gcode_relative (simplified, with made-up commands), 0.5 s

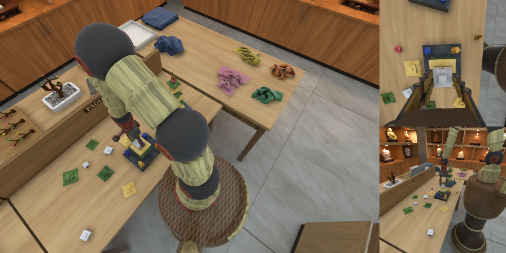R 444 -117 939, -1 0 -100, -98 20 1, 49. Base. Camera 6 130 1832, 21 -45 -87, -90 -43 0

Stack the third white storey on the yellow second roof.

G91 G1 X0.4 Y0.3 Z-11.5 A0.0 B0.0 C0.0 S40.4
